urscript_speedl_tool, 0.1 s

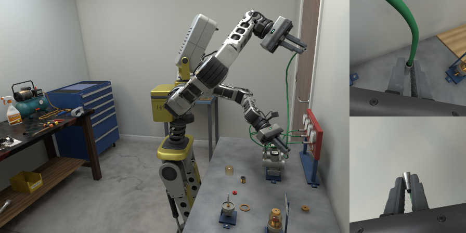R 415 81 845, 62 46 -64, -60 80 -1, 11. L 435 505 936, 46 49 -74, -85 2 -52, 11. Base. Camera 725, -2 32 95, 100 7 0

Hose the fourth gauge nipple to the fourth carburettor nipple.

speedl(in_tool([-0.206, 0.152, 0.022, -0.03, -0.36, -0.71]), a=5) # right
rq_move(254) # right
speedl(in_tool([-0.021, -0.033, -0.229, 0.18, 0.00, -0.10]), a=5) # left
rq_move(255) # left
set_base([0.000, 0.000, 0.00])
